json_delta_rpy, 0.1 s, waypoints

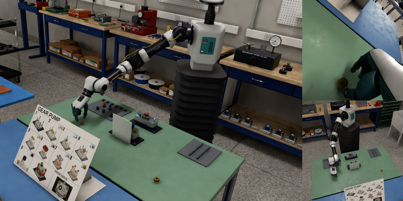R 352 -743 45, 0 0 -100, 80 -61 0, 22, tips 15 21 125, 15 73 126, 7 44 74, -10 40 66, -21 39 60. Base. Camera 1852 -406 905, -90 4 -43, 0 100 9

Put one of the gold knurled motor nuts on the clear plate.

{"arm": {"position": {"x": -0.8, "y": -0.2, "z": -7.1}, "rotation": {"roll": -0.1, "pitch": 0.0, "yaw": -0.3}, "grip": 0.24, "thumb": {"thumb_x": -0.1, "thumb_y": 0.1, "thumb_z": 0.0}, "index": {"index_x": -0.1, "index_y": -0.7, "index_z": 0.0}, "middle": {"middle_x": -0.1, "middle_y": 0.1, "middle_z": -0.4}, "ring": {"ring_x": 0.0, "ring_y": 0.0, "ring_z": -0.1}, "little": {"little_x": 0.3, "little_y": -0.1, "little_z": 0.1}}, "base": {"forward": 0.0, "left": 0.2, "turn_left": 0.0}}
